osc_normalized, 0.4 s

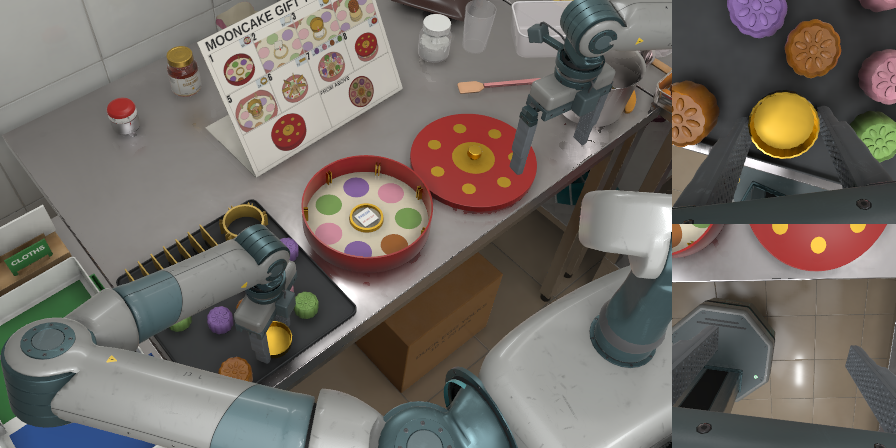R 440 -282 248, 0 0 -100, 0 -100 0, 128. L 468 249 21, 0 0 -100, 60 -80 0, 66. Camera -117 444 1159, 53 -29 -80, -49 -87 0

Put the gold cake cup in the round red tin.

[0.000, 0.000, 0.000, 0.000, 0.000, 0.000, -1.00, 0.004, -0.003, 0.151, 0.000, 0.000, 0.000, 0.04]
